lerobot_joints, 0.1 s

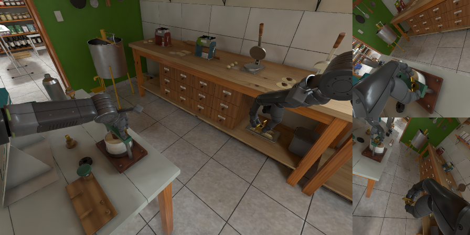R joints 66 71 -41 119 81 -82 22, 420 -297 345, 0 0 -100, 93 37 0, 14, tips 15 30 124, 25 59 125, 7 60 125, -10 43 56, -22 42 51. L joints 98 32 -113 84 62 -54 70, 607 160 188, 0 0 -100, -100 -5 0, 46, tips 19 -18 124, 24 -79 125, 6 -80 125, -10 -41 66, -21 -39 60. Torso joints 360. Base. Camera 81 -11 664, 78 -8 -62, -10 -99 0
{"right_j1.pos": 65.6, "right_j2.pos": 71.1, "right_j3.pos": -40.6, "right_j4.pos": 119.4, "right_j5.pos": 81.2, "right_j6.pos": -82.1, "right_j7.pos": 22.2, "right_grip.pos": 15, "right_thumb_x.pos": 15.0, "right_thumb_y.pos": 30.3, "right_thumb_z.pos": 124.3, "right_index_x.pos": 24.5, "right_index_y.pos": 58.7, "right_index_z.pos": 125.3, "right_middle_x.pos": 6.6, "right_middle_y.pos": 60.1, "right_middle_z.pos": 124.9, "right_ring_x.pos": -9.9, "right_ring_y.pos": 43.1, "right_ring_z.pos": 55.7, "right_little_x.pos": -21.9, "right_little_y.pos": 41.9, "right_little_z.pos": 50.7, "left_j1.pos": 98.2, "left_j2.pos": 31.6, "left_j3.pos": -112.8, "left_j4.pos": 84.1, "left_j5.pos": 62.4, "left_j6.pos": -54.0, "left_j7.pos": 70.1, "left_grip.pos": 48, "left_thumb_x.pos": 19.4, "left_thumb_y.pos": -18.1, "left_thumb_z.pos": 123.9, "left_index_x.pos": 24.0, "left_index_y.pos": -79.5, "left_index_z.pos": 125.4, "left_middle_x.pos": 6.3, "left_middle_y.pos": -79.6, "left_middle_z.pos": 125.3, "left_ring_x.pos": -9.8, "left_ring_y.pos": -40.5, "left_ring_z.pos": 65.7, "left_little_x.pos": -21.0, "left_little_y.pos": -39.1, "left_little_z.pos": 59.6, "t1.pos": 359.7, "forward.pos": 0.0, "left.pos": 0.0, "turn_left.pos": 0.0}

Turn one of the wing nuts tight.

{"right_j1.pos": 65.5, "right_j2.pos": 71.1, "right_j3.pos": -40.7, "right_j4.pos": 119.2, "right_j5.pos": 81.1, "right_j6.pos": -82.0, "right_j7.pos": 22.1, "right_grip.pos": 0, "right_thumb_x.pos": 16.2, "right_thumb_y.pos": 41.0, "right_thumb_z.pos": 121.4, "right_index_x.pos": 23.6, "right_index_y.pos": 54.5, "right_index_z.pos": 124.0, "right_middle_x.pos": 5.8, "right_middle_y.pos": 54.3, "right_middle_z.pos": 122.2, "right_ring_x.pos": -10.0, "right_ring_y.pos": 43.4, "right_ring_z.pos": 55.5, "right_little_x.pos": -21.1, "right_little_y.pos": 41.1, "right_little_z.pos": 51.4, "left_j1.pos": 97.9, "left_j2.pos": 31.5, "left_j3.pos": -113.5, "left_j4.pos": 78.6, "left_j5.pos": 65.5, "left_j6.pos": -51.5, "left_j7.pos": 65.4, "left_grip.pos": 53, "left_thumb_x.pos": 16.4, "left_thumb_y.pos": -13.1, "left_thumb_z.pos": 123.9, "left_index_x.pos": 23.9, "left_index_y.pos": -79.5, "left_index_z.pos": 125.4, "left_middle_x.pos": 6.4, "left_middle_y.pos": -79.6, "left_middle_z.pos": 125.3, "left_ring_x.pos": -9.8, "left_ring_y.pos": -40.5, "left_ring_z.pos": 65.7, "left_little_x.pos": -20.7, "left_little_y.pos": -39.1, "left_little_z.pos": 59.7, "t1.pos": 360.2, "forward.pos": 0.1, "left.pos": 0.2, "turn_left.pos": 0.0}
